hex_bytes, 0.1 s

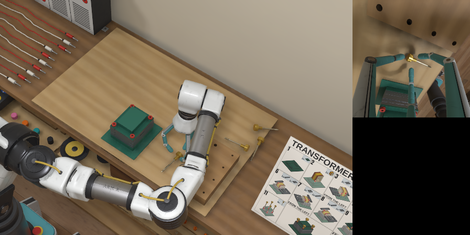R 104 1492 958, -6 100 -7, -68 -9 -73, 41, tips 0 -27 199, 24 14 200, -23 14 199. Base. Camera 2343, 5 80 59, 100 -6 0

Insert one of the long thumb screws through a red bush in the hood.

7FC7F6845800800800C3C800800800800800800800800800800800800
